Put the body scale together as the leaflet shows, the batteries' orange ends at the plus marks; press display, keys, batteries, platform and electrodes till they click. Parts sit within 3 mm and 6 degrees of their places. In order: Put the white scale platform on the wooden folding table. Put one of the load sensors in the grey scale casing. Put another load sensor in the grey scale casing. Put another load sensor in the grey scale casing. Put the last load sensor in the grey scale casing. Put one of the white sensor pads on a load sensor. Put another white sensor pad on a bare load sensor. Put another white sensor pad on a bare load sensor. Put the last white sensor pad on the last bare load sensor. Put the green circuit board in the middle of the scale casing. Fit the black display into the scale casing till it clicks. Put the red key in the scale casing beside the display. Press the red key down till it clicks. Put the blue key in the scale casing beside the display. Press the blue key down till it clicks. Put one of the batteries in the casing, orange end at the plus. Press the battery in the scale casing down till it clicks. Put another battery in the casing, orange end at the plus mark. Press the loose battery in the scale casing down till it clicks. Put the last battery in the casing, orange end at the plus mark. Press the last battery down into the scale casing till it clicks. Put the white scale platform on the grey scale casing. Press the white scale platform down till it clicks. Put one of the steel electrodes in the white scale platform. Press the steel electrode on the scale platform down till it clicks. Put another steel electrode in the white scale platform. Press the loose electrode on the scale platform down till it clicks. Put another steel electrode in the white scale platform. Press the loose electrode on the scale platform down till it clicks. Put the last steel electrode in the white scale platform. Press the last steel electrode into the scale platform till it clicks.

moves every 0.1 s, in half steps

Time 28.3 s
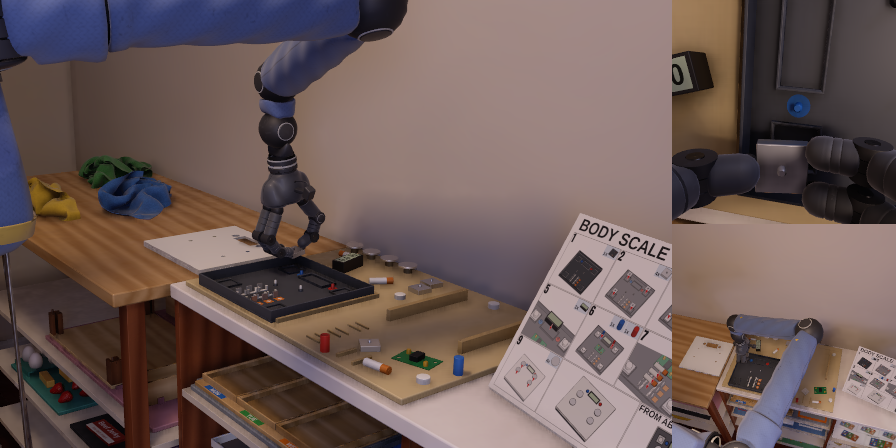C515 R479637686512599510422515439026t500474659i515522660m485523660e510506589

hold
hold
hold
R497500499
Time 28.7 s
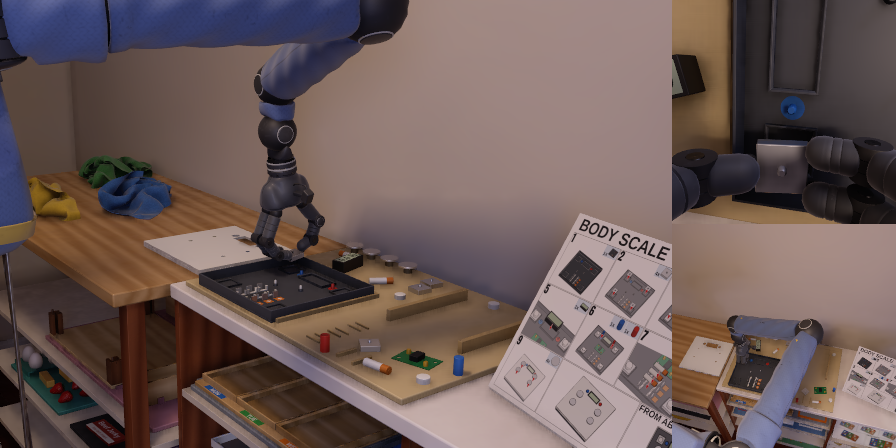C515 R479638686511599509421515440026t500474659i515522660m485523660e510507589

R496514500
R493526499500502500500
R493528499
R496522500t500504498i500496498m500497499
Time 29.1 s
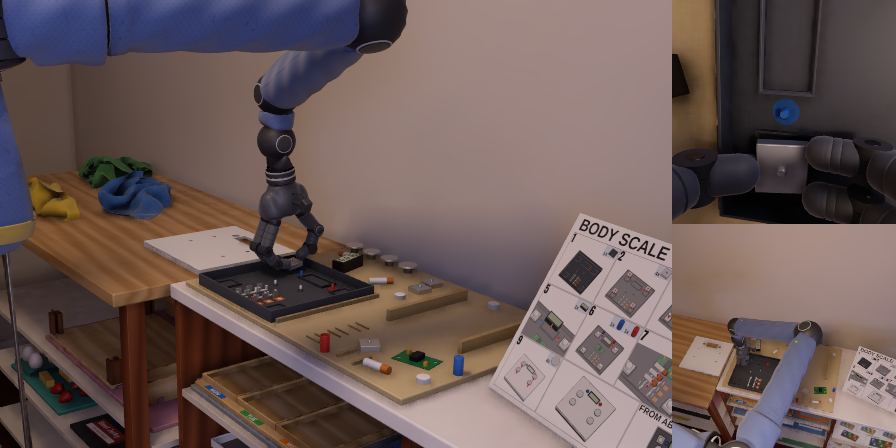C515 R479643686511599509421515441026t500474659i515522660m485523660e510511590

Rt500501500i500499500m500499500
R497502499t500499500i500501500m500501500
Rt500498500i500502500m500502500
Rt500496500i500504500m500504500
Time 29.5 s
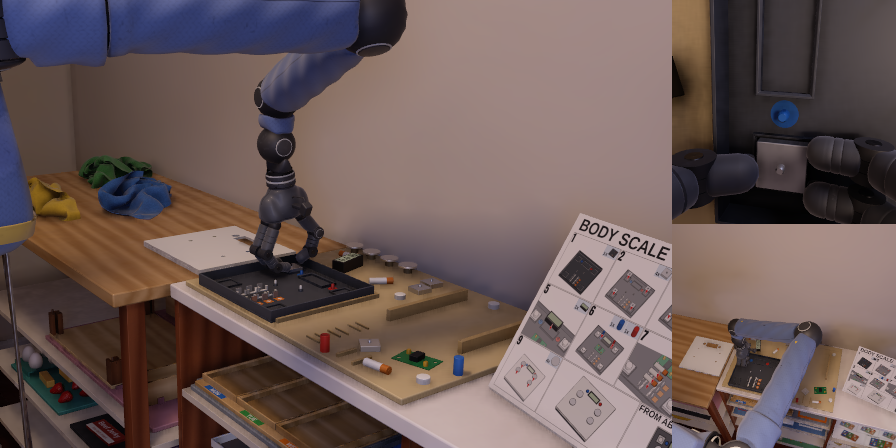C515 R479644686511599509421515441027t500473659i515523660m485523660e510512590

Rt500498500i500504500
hold
hold
Rm500501500
hold
Rt500501500
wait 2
